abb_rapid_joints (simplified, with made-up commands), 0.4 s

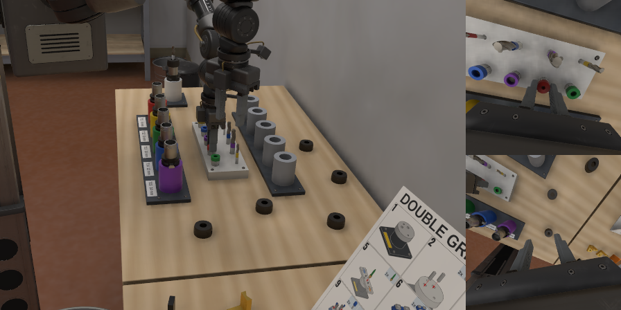R joints 111 30 -125 136 -60 -3 -20, 380 -226 262, 0 0 -100, 49 -87 0, 43. L joints 81 -2 -125 86 -55 -7 -12, 447 30 57, 0 0 -100, -20 -98 0, 24. Torso joints 930. Base. Camera -64 -1193 738, 38 80 -47, 92 -40 6
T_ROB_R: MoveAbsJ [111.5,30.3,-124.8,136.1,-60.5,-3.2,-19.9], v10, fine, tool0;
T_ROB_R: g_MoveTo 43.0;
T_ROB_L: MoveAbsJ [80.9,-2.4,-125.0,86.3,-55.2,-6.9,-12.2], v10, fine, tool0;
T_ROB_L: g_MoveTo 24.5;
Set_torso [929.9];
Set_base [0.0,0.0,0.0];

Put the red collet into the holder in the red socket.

T_ROB_R: MoveAbsJ [111.5,30.2,-124.8,136.3,-60.5,-3.2,-19.7], v10, fine, tool0;
T_ROB_L: MoveAbsJ [84.8,-0.2,-122.6,92.6,-57.8,-6.5,-9.1], v80, fine, tool0;
T_ROB_L: g_MoveTo 0.2;
